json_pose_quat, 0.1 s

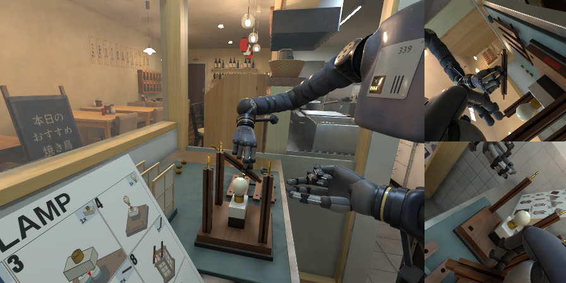R 401 -167 124, 12 13 -98, -3 99 13, 15, tips 15 30 124, 24 60 125, 7 60 126, -10 43 56, -22 42 51. L 328 93 173, 98 -20 -4, 20 98 7, 36, tips 15 -22 125, 24 -72 126, 6 -72 125, -10 -40 66, -21 -39 60. Base. Camera 482 520 380, 4 -97 -24, -100 -5 2
{"right": {"position": [0.401, -0.167, 0.124], "rotation": [0.061, -0.013, 0.996, 0.067], "gripper": 0.015, "thumb": [0.015, 0.030, 0.124], "index": [0.024, 0.060, 0.125], "middle": [0.007, 0.060, 0.126], "ring": [-0.010, 0.043, 0.056], "little": [-0.022, 0.042, 0.051]}, "left": {"position": [0.328, 0.093, 0.173], "rotation": [0.692, 0.097, 0.714, -0.044], "gripper": 0.036, "thumb": [0.015, -0.022, 0.125], "index": [0.024, -0.072, 0.126], "middle": [0.006, -0.072, 0.125], "ring": [-0.010, -0.040, 0.066], "little": [-0.021, -0.039, 0.060]}, "base": [0.000, 0.000, 0.000]}

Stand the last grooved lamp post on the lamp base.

{"right": {"position": [0.398, -0.156, 0.126], "rotation": [0.090, -0.083, 0.989, 0.086], "gripper": 0.000, "thumb": [0.016, 0.043, 0.120], "index": [0.023, 0.054, 0.123], "middle": [0.006, 0.054, 0.123], "ring": [-0.011, 0.043, 0.056], "little": [-0.021, 0.041, 0.051]}, "left": {"position": [0.328, 0.092, 0.173], "little": [-0.022, -0.039, 0.059]}}
